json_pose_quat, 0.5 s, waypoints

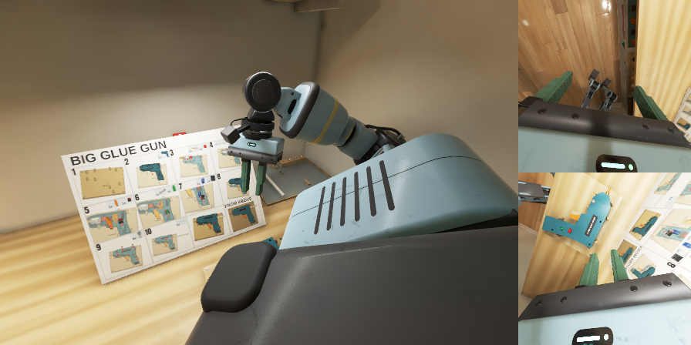R 312 -451 185, 1 24 -97, 100 -5 0, 23. L 456 252 280, 0 0 -100, 41 -91 0, 110. Base. Head -70 34. Camera 164 -84 489, 28 -78 -55, -94 -34 0
{"right": {"position": [0.312, -0.451, 0.185], "rotation": [0.084, -0.719, -0.685, -0.085], "gripper": 0.023}, "left": {"position": [0.456, 0.252, 0.280], "rotation": [0.002, 0.978, 0.209, -0.001], "gripper": 0.110}, "base": [0.000, 0.000, 0.000], "head": [-1.226, 0.585]}

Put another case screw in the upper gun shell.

{"right": {"position": [0.319, -0.575, 0.220], "rotation": [0.054, -0.915, -0.384, -0.111]}, "left": {"position": [0.456, 0.252, 0.281]}, "head": [-1.225, 0.585]}
